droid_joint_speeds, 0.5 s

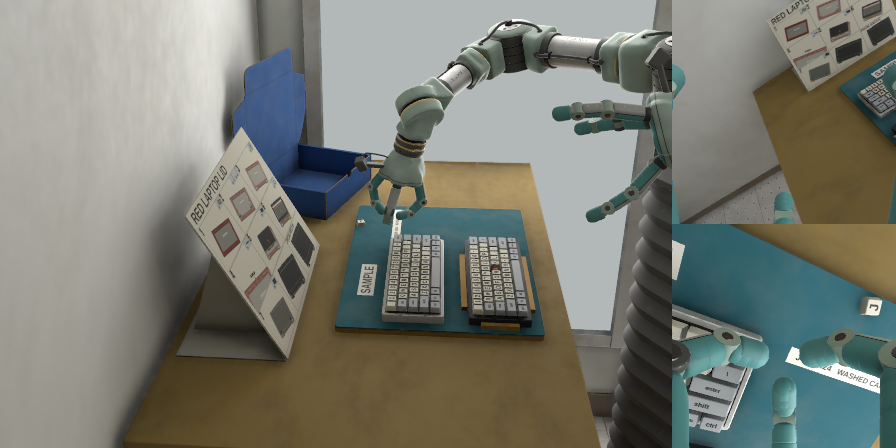R joints 78 78 -93 100 -131 82 -49, 451 -526 64, 19 -14 -97, -62 -78 -1, 25, tips 0 -20 132, 18 10 133, -18 11 133. L joints 95 47 -71 138 -147 71 -46, 483 40 402, 68 -63 -37, -67 -74 5, 142, tips 0 82 147, 71 -41 147, -71 -41 147. Torso joints 385. Camera 1205 839 802, -38 -82 -43, -90 43 -2

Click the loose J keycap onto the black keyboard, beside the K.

[-0.06, -0.35, -0.07, -1.24, 0.59, 0.12, -1.83, 0.82, 0.000, 0.000, 0.000, 0.000, 0.000, 0.000, 0.000, 0.000, 0.000, 0.00, 0.00, 0.00, 0.00, 0.00, 0.00, 0.00, 0.00, 0.000, 0.000, 0.000, 0.000, 0.000, 0.000, 0.000, 0.000, 0.000, 0.000]
